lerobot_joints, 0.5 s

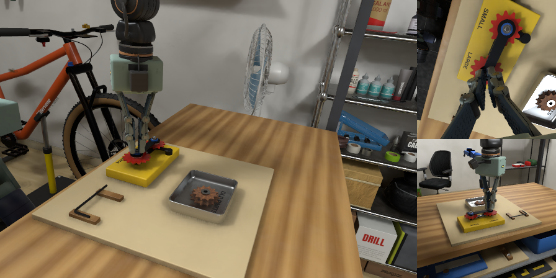R joints -27 27 -21 99 11 56 54, 514 94 88, 0 0 -100, 79 62 0, 6. Torso joints 324. Base. Camera 825 -412 372, -26 88 -41, 94 33 10
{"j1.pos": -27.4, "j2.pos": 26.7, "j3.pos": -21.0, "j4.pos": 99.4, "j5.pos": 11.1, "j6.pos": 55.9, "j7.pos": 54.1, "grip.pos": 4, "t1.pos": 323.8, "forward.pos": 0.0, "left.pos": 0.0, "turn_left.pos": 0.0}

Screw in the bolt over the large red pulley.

{"j1.pos": -37.1, "j2.pos": 29.4, "j3.pos": -34.3, "j4.pos": 99.2, "j5.pos": 19.1, "j6.pos": 57.4, "j7.pos": 111.6, "grip.pos": 0, "t1.pos": 323.7, "forward.pos": -0.2, "left.pos": 0.0, "turn_left.pos": 0.0}
